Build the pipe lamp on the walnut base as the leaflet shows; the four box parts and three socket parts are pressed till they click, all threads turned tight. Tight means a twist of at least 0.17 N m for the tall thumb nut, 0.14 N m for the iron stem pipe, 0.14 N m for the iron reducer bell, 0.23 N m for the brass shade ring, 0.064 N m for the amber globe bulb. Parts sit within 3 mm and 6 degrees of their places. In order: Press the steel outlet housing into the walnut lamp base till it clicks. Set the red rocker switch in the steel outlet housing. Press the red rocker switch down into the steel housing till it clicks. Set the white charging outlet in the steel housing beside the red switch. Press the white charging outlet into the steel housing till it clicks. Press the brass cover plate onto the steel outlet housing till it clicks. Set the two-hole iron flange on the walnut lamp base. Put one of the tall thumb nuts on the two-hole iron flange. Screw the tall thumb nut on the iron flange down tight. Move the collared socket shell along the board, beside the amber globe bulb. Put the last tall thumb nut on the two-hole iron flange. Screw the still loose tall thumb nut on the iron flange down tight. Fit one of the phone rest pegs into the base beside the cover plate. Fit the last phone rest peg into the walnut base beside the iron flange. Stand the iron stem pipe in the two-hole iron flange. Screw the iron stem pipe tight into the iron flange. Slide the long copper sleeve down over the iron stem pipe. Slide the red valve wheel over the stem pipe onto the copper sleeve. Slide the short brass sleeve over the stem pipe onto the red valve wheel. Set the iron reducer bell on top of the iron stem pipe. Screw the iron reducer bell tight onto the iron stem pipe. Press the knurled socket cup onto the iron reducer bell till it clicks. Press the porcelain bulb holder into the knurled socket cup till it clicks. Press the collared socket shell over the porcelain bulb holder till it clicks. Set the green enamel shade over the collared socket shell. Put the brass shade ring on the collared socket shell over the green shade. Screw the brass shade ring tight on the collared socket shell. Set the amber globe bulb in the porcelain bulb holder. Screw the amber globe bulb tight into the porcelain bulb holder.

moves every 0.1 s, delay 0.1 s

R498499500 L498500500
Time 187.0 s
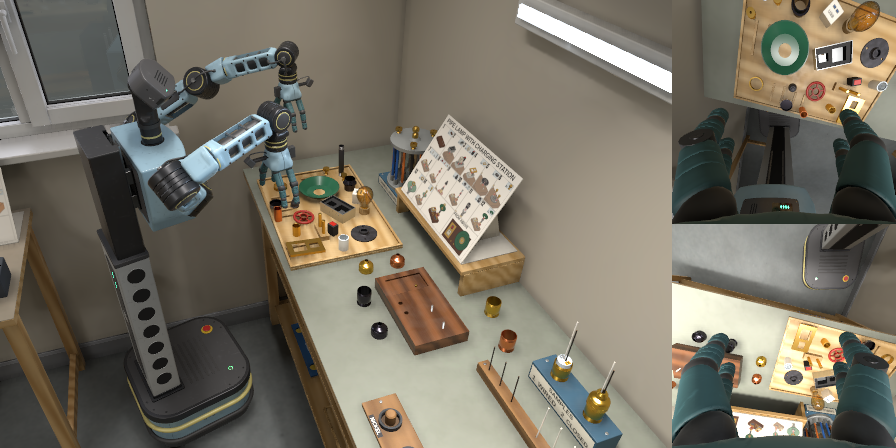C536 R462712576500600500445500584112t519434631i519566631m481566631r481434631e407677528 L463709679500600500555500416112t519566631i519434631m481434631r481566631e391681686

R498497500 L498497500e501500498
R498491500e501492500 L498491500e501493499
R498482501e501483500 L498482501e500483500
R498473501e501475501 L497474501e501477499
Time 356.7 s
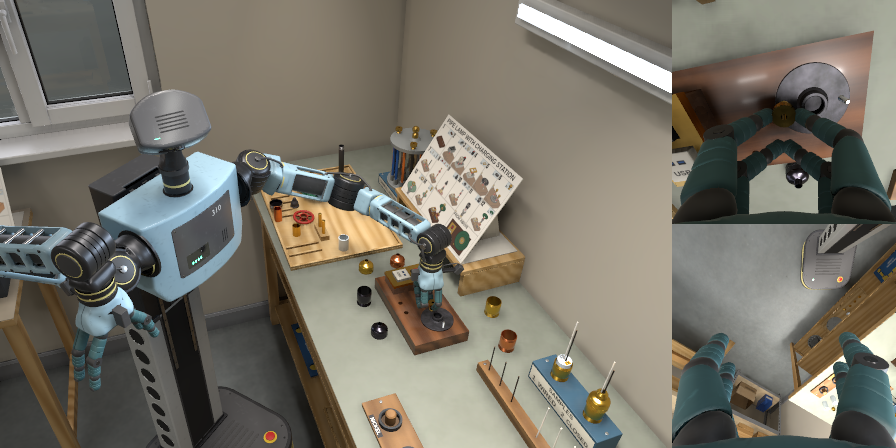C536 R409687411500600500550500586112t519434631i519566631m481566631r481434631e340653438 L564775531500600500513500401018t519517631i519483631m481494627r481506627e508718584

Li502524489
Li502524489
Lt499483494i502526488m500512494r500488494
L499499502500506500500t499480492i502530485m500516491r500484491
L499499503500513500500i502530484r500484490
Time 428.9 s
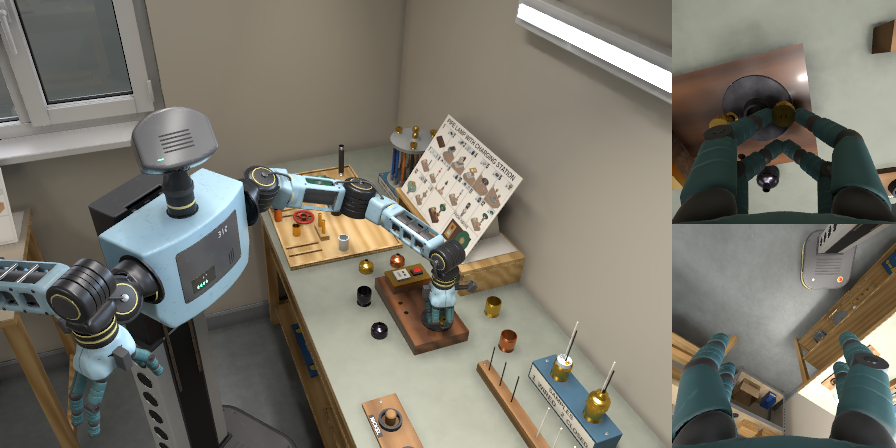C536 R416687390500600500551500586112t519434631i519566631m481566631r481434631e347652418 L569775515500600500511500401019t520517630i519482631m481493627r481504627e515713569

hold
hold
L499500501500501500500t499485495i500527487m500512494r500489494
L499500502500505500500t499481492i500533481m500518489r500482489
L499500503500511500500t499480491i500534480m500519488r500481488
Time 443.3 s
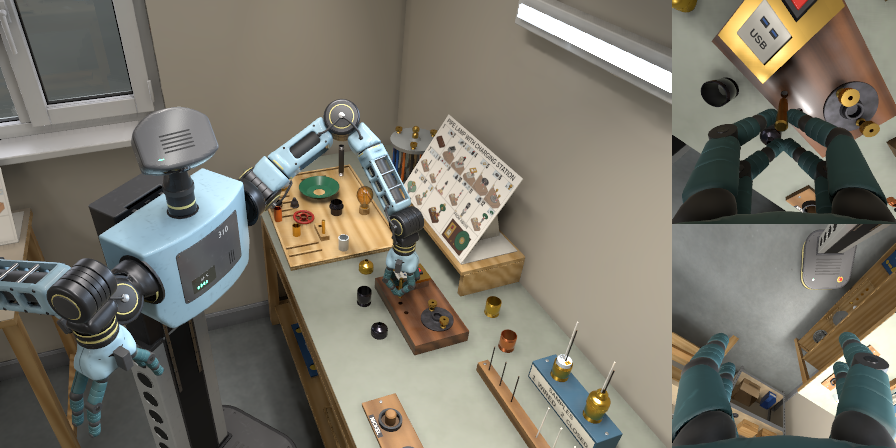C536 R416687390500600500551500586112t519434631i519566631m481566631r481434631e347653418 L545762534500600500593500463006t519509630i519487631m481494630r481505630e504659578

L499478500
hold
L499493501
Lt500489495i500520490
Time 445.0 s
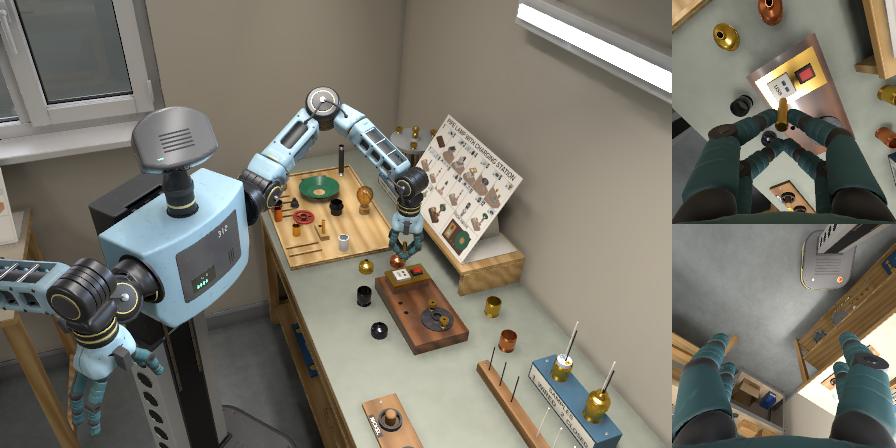C536 R416687390500600500551500586112t519434631i519566631m481566631r481434631e347652418 L549745554500600499599500483006t519509630i519487631m481494630r481505630e492659593

L490501527501489500500e483539534
L488506516501492500500e488544529
L488509505e493547523
L489511495e498546516
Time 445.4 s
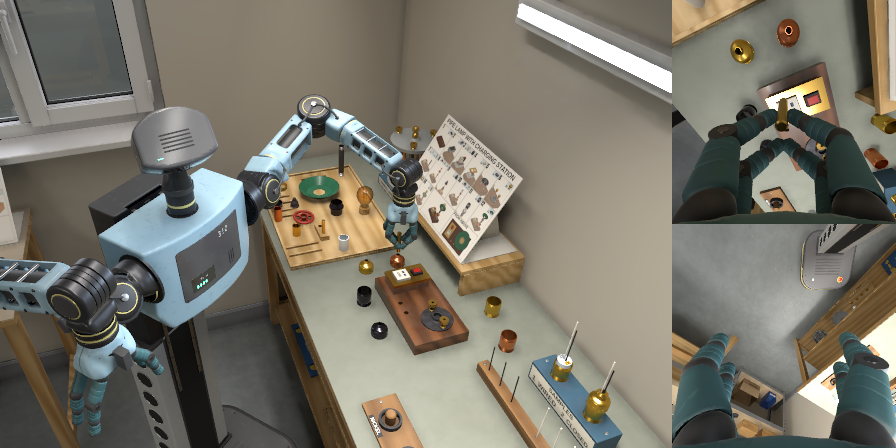C536 R416687390500600500551500586112t519434631i519566631m481566631r481434631e347652417 L546746563500600499600500496006t519509630i519487631m481494630r481505630e485674607

L491510487501501500500e504545509
L492509480501503500500e509541503
L494506473500506500500e514535497
L495503469500508500500e518529492
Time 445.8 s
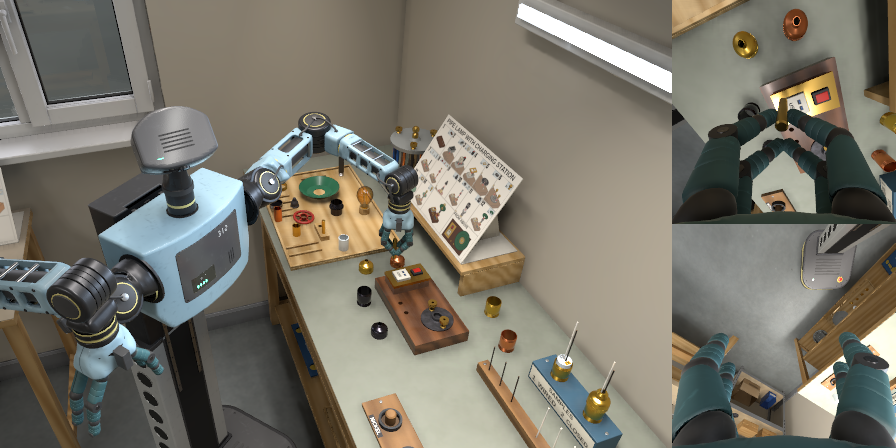C536 R416687390500600500551500586112t519434631i519566631m481566631r481434631e347652417 L543749559500600500600500495006t519509630i519487631m481494630r481505630e486685609

L497499466500510500500
L498495466500511500500
L500491467500512500500e522515485
Re499498500 L501488469500512500500e521504483
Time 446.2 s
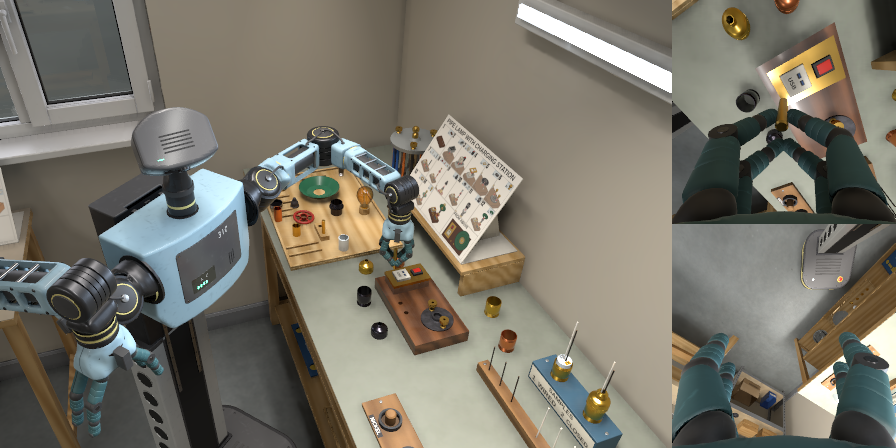C536 R416687390500600500551500586112t519434631i519566631m481566631r481434631e347653417 L543749548500600500599500483006t519509630i519487631m481494630r481505630e492694606

L502485473500511500500e520498484
Re500500500 L504482477500511500500e517492485
L505479480500510499500e515491485
Re500501500 L505481485500508500500e512490488
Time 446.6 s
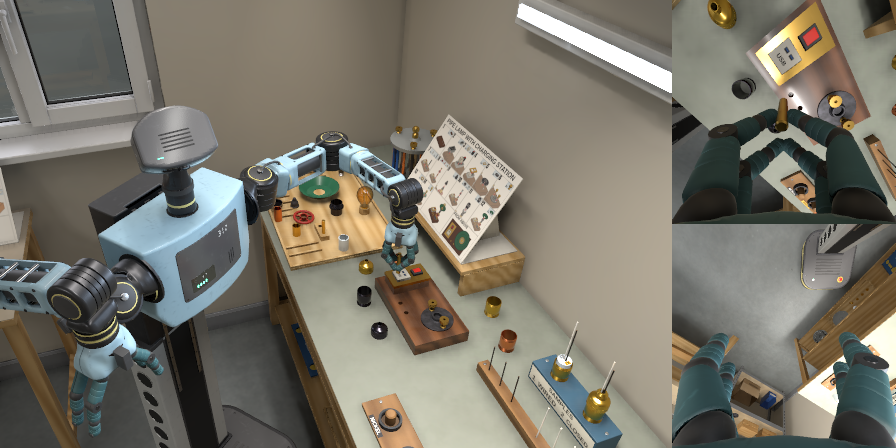C536 R416687390500600500551500586112t519434631i519566631m481566631r481434631e347652417 L544744538500600500595500469006t519509630i519487631m481494630r481505630e499694600

L504483489500506499500e508492491
L503486493500504500500e506493493
L501489496e503494496
L500494498500501500500
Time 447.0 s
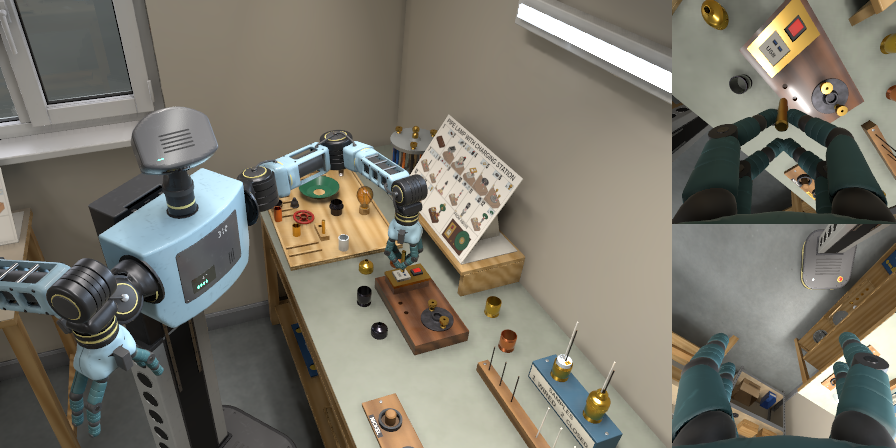C536 R416687390500600500551500586112t519434631i519566631m481566631r481434631e347652418 L546740535500600500593500464006t519509630i519487631m481494630r481505630e502692598

L500497499
hold
hold
hold
L499507501
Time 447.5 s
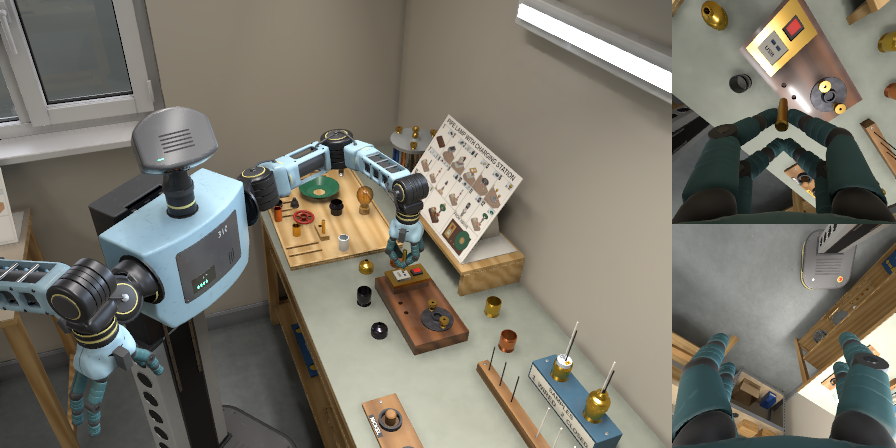C536 R416687390500600500551500586112t519434631i519566631m481566631r481434631e347652418 L546739535500600500593500464006t519509630i519487631m481494630r481505630e502691597

L498516501
L498529501
L498537500
L499544501
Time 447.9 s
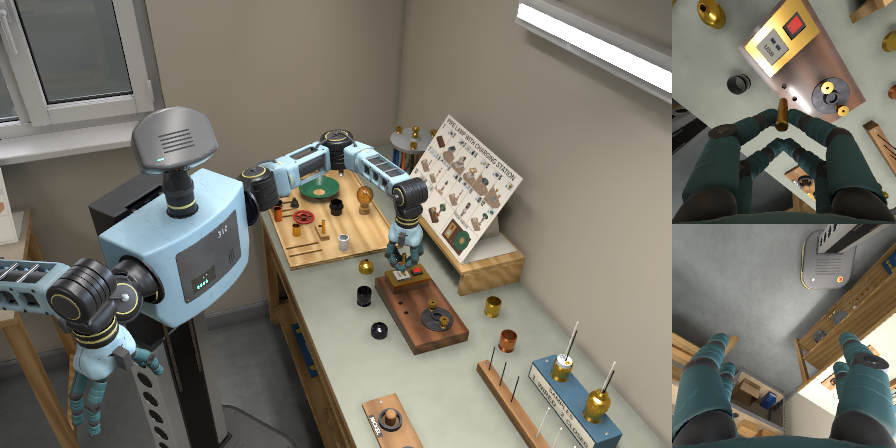C536 R416687390500600500551500586112t519434631i519566631m481566631r481434631e347652418 L546743535500600500593500464006t519509630i519487631m481494630r481505630e502692597

L499545501
L499541501
L498535500499501499500
L498527500
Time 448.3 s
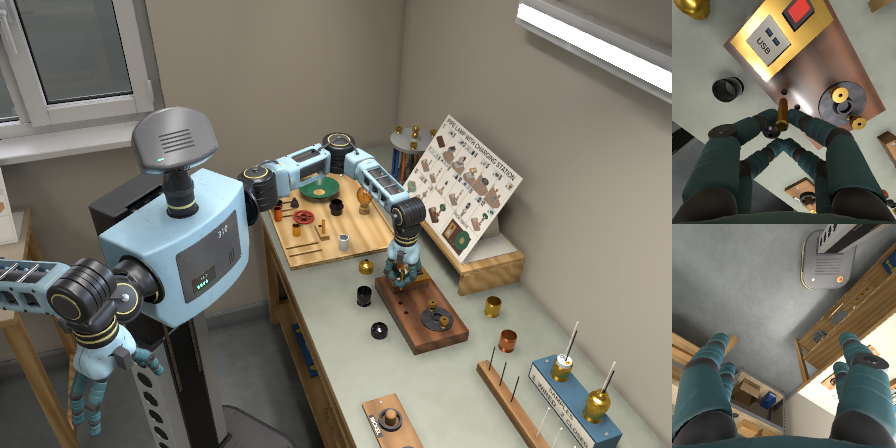C536 R416687390500600500551500586112t519434631i519566631m481566631r481434631e347652418 L546759535500600500593501464006t519509630i519487631m481494630r481505630e502695597

L498519501
L499511501
hold
hold
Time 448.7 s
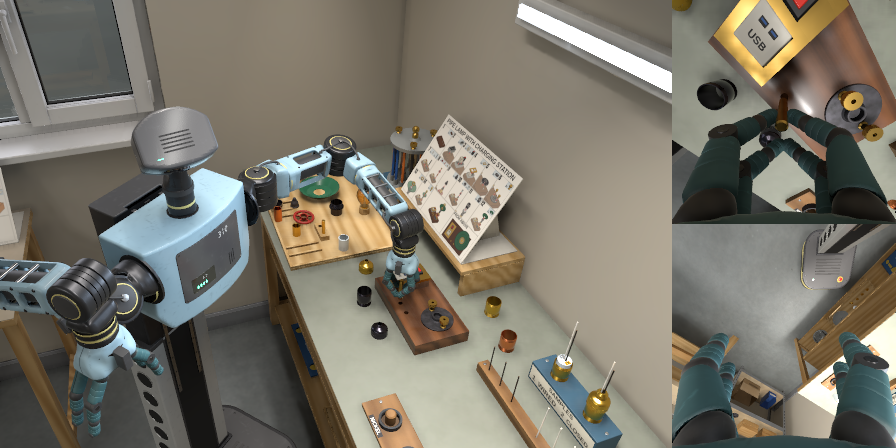C536 R416687390500600500551500586112t519434631i519566631m481566631r481434631e347652418 L546766535500600500593500463006t519509630i519487631m481494630r481505630e503696597

hold
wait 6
L500502500501500501500
L501505501501500502500
L501507501
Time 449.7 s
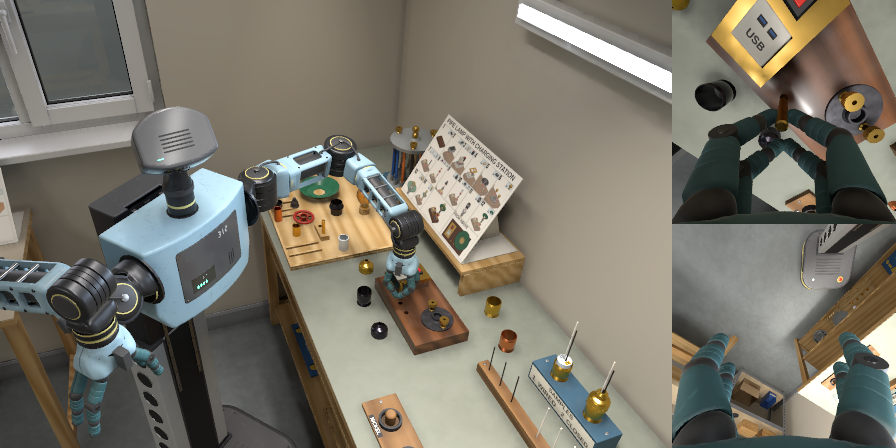C536 R416687390500600500551500586112t519434631i519566631m481566631r481434631e347652418 L546766535500600500593500463006t519509630i519487631m481494630r481505630e503696597

L500507501
L499505500
hold
hold
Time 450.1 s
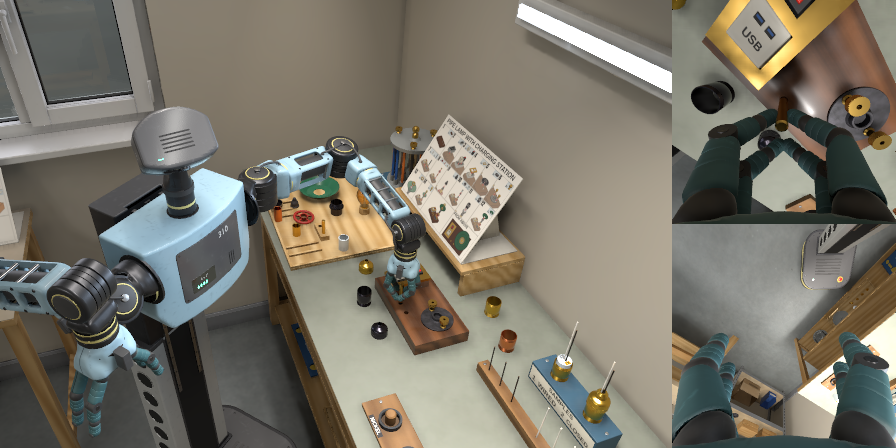C536 R416687390500600500551500586112t519434631i519566631m481566631r481434631e347652418 L546769535498600500593502463006t519509630i519487631m481494630r481505630e504697595

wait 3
L500500500
L500501501
L499503501
L499504501
L499505500
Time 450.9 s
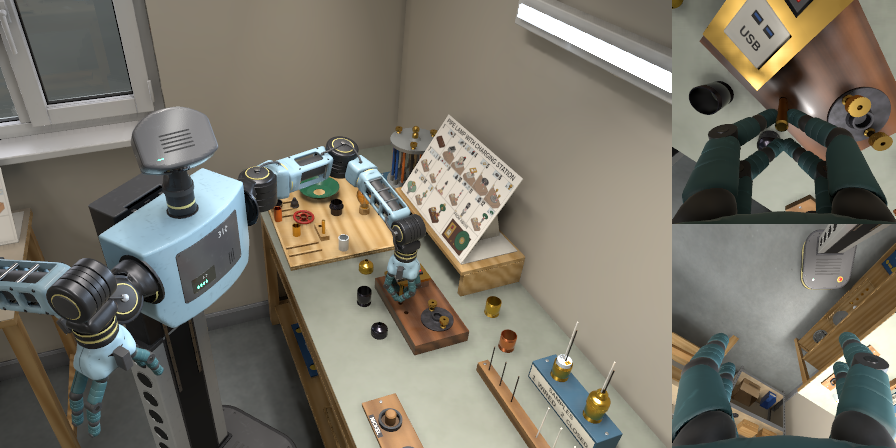C536 R416687390500600500551500586112t519434631i519566631m481566631r481434631e347652418 L546770535498600500593502463006t519509630i519487631m481494630r481505630e504697595

L499505500
L499506500
L499506501
L499507501
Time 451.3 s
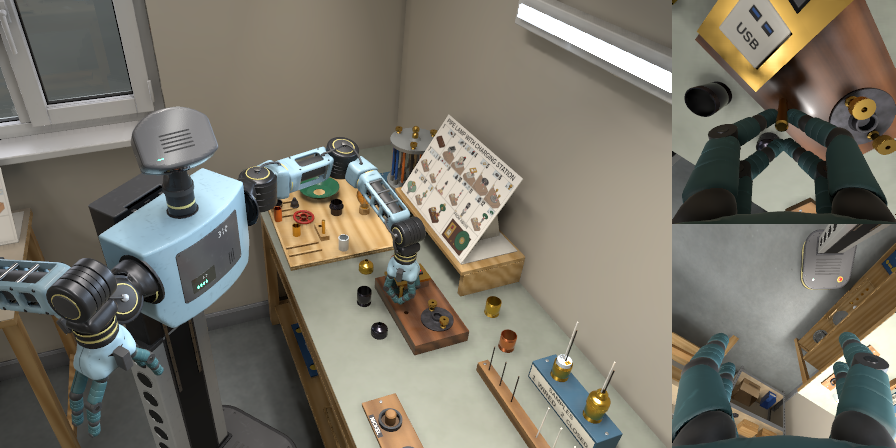C536 R416687390500600500551500586112t519434631i519566631m481566631r481434631e347652418 L546772535498600500593502463006t519509630i519487631m481494630r481505630e504698595

L499507501
L499506500t500490496
L499504500
L499502500
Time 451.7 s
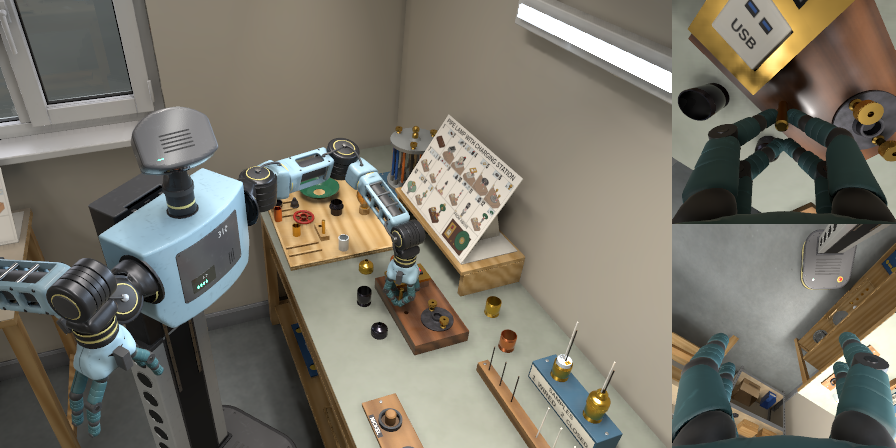C536 R416687390500600500551500586112t519434631i519566631m481566631r481434631e347652418 L546774535498600500593502463006t519509630i519487631m481494630r481505630e504698595

hold
hold
hold
Le499506500
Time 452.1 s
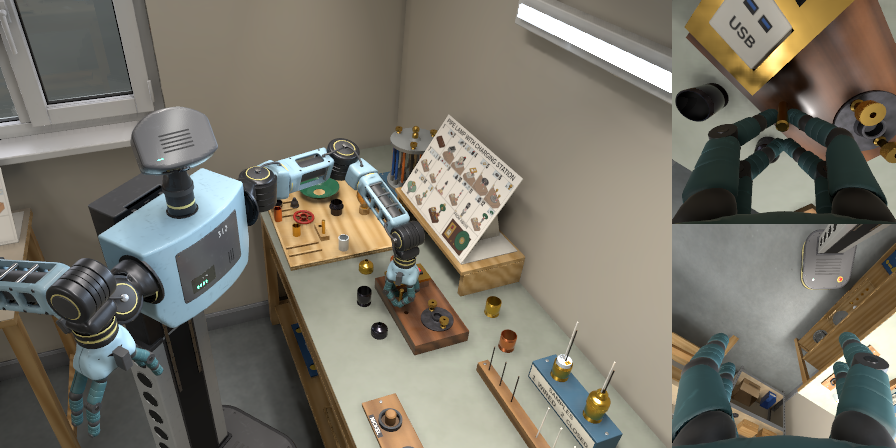C536 R416687390500600500551500586112t519434631i519566631m481566631r481434631e347652418 L546774535499600500593502463006t519510631i519487630m481494630r481505630e504698594

Le498512500
Le496517502
Le496516502
Le496518501
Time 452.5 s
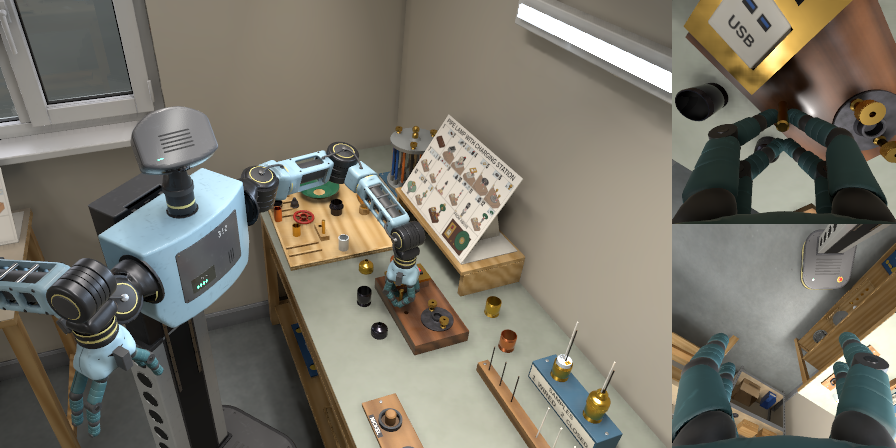C536 R416687390500600500551500586112t519434631i519566631m481566631r481434631e347652417 L546774535498600501593502463006t519510631i519487630m481494630r481505630e503702595

Le496520500
Le495521500
Le494522500
Le494523499
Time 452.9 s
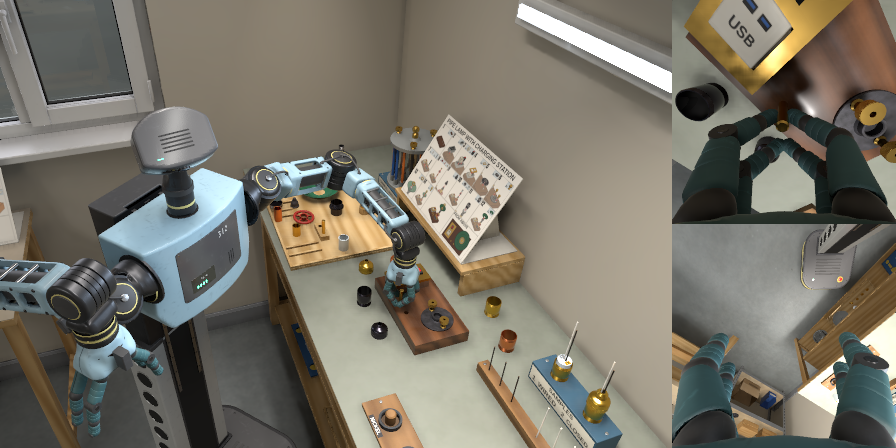C536 R416687390500600500551500586112t519434631i519566631m481566631r481434631e347652417 L546774535498600501593502463006t519510631i519487630m481494630r481505630e502709595

L499500500e493527497
Le492531495
Le490535493
Lt500492497i500514494m500512494r500488494e489536491
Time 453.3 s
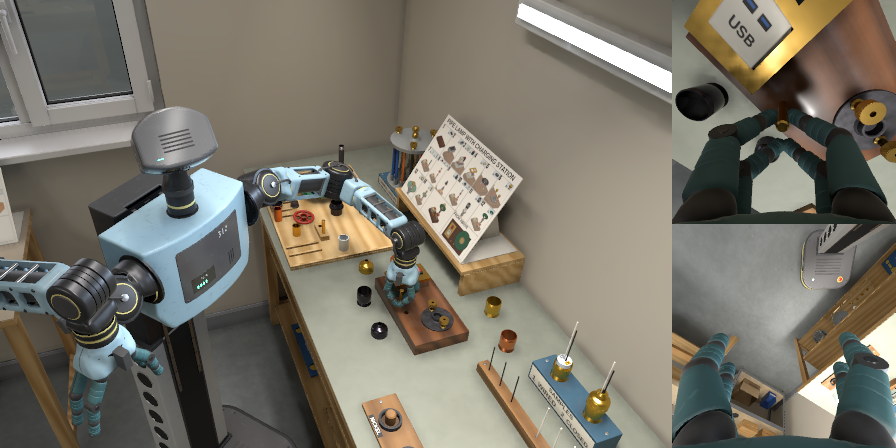C536 R416687390500600500551500586112t519434631i519566631m481566631r481434631e347652417 L546774535498600500593502463006t519510631i519487630m481494630r481505630e500715595

Lt500498499i500504498m500503498r500497498
Lt500501500i500499500m500499500r500501500
Lt500504500i500497500m500497500r500503500
Lt500505500i500495500m500494500r500506500
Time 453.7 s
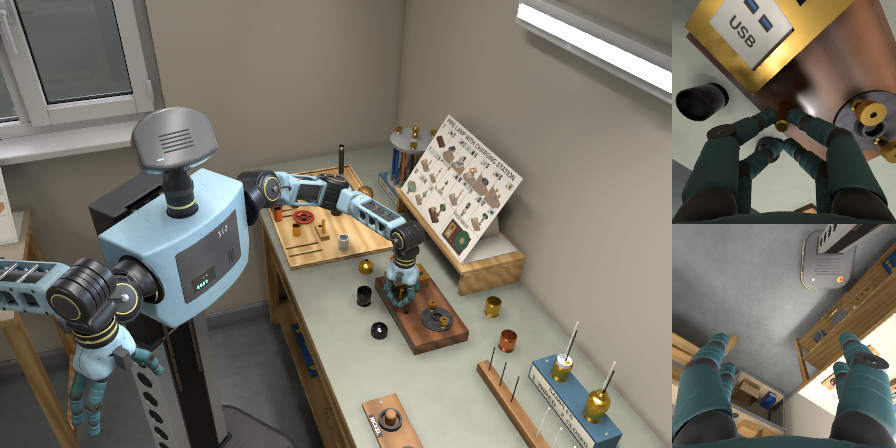C536 R416687390500600500551500586112t519434631i519566631m481566631r481434631e347653417 L546774535498600500593502463010t519512631i519485631m481492630r481507630e497724593

Lt500510500i500490500m500489500r500512500
Lt500507500i500493500m500489500
Li500498500
hold
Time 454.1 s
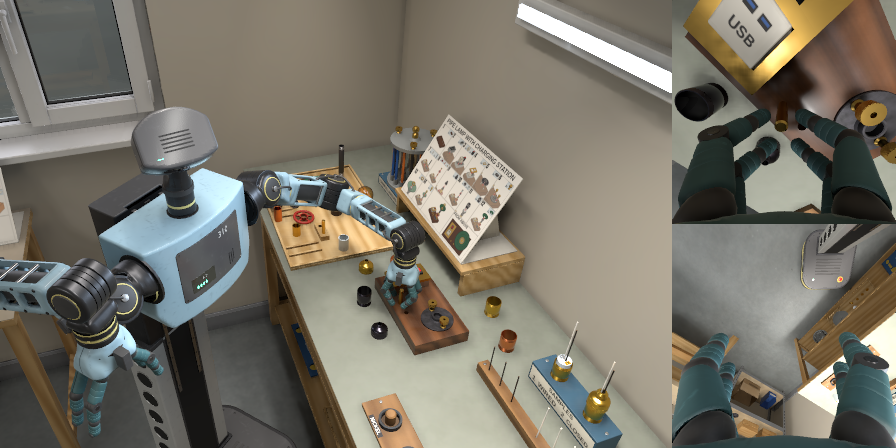C536 R416687390500600500551500586112t519434631i519566631m481566631r481434631e347653417 L546775535498600500593502463026t519520631i519478631m481482630r481518630e497724593

Lm500498500r500502500
Lm500499501r500501501
hold
L499498501
L499491501
L499482501
L499471500
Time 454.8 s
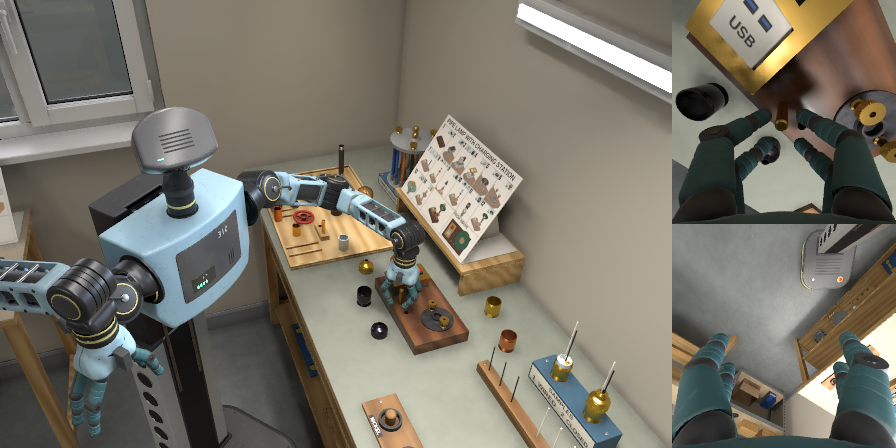C536 R416687390500600500551500586112t519434631i519566631m481566631r481434631e347653417 L546773535499600500593501463024t519520631i519480631m481480631r481520631e498723593

L497465505500499500500e502491504
L487468521500497500500e491477522
L477477537500494500500e479457539
L475488539e476443542
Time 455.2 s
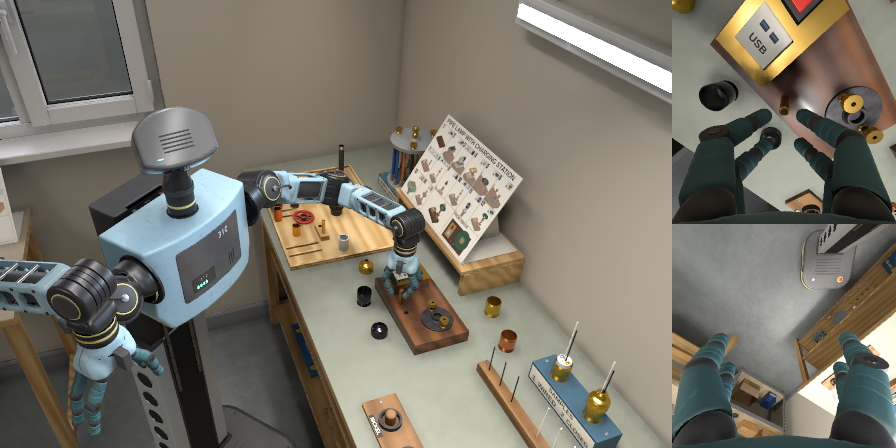C536 R416687390500600500551500586112t519434631i519566631m481566631r481434631e347653417 L545764537499600500593501464024t519520631i519480631m481480631r481520631e497720595

L478494531500496500500e479453531
L482498522500498501500e481480519
L484500519500497501500e478511512
L486500520
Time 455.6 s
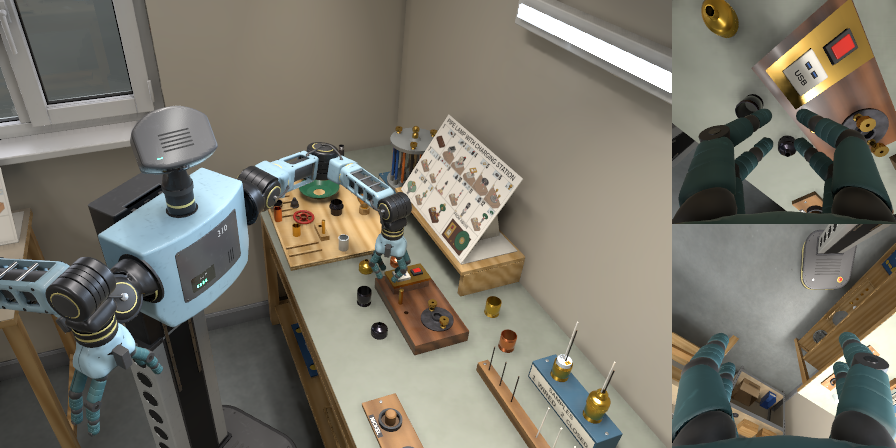C536 R415687391500600500551500586112t519434631i519566631m481566631r481434631e347653417 L537761549499600500595501469024t519520631i519480631m481480631r481520631e488708607

L485500523500496500500
L478500534500495500500e459535508
L468501549501492500500e442533511
L460502562501490500500e427529511
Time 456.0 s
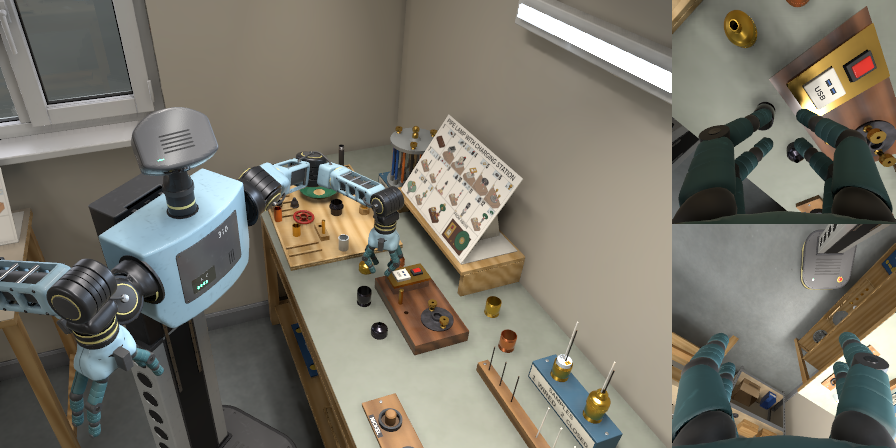C536 R416687390500600500551500586112t519434631i519566631m481566631r481434631e347653417 L533761555499600499596501473024t519520631i519480631m481480631r481520631e480716609

L456502568502489500500
L455502569502489500500
L455503568502489500500
L456503567501489501500
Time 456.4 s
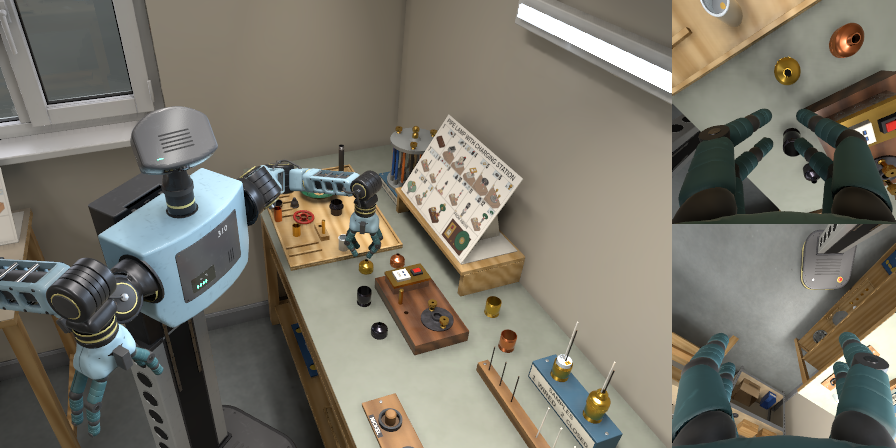C536 R416687390500600500551500586112t519434631i519566631m481566631r481434631e347652417 L518762579500600499599500486024t519520631i519480631m481480631r481520631e449727611

L457503566501489501500
L459503562501490501500e447504483
L462503558501491500500e456503483
L466503551501493500500
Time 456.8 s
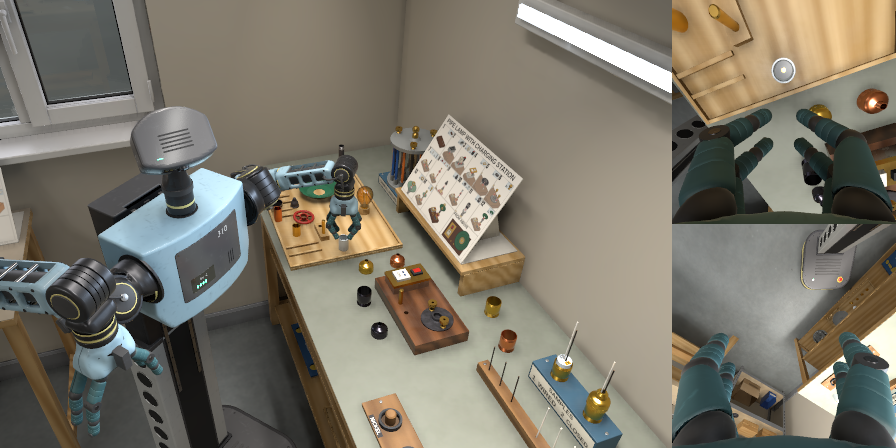C536 R415687390500600500551500586112t519434631i519566631m481566631r481434631e347652417 L506762598500600499600500497024t519520631i519480631m481480631r481520631e433728607

L470503545501494500500
L475503538501495501500
L480503531
L486505522500498500500
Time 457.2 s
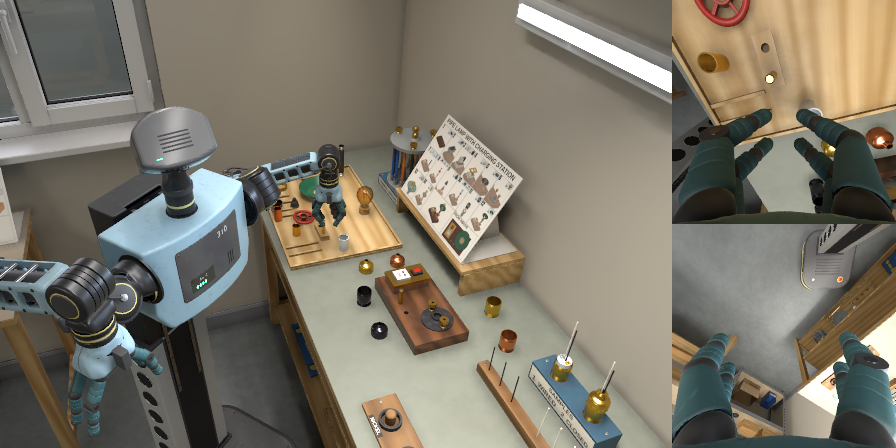C536 R415687390500600500551500586112t519434631i519566631m481566631r481434631e347653417 L494763615500600500600500505024t519520631i519480631m481480631r481520631e421727603

L491508513
L496508506
hold
L500502500501500500500
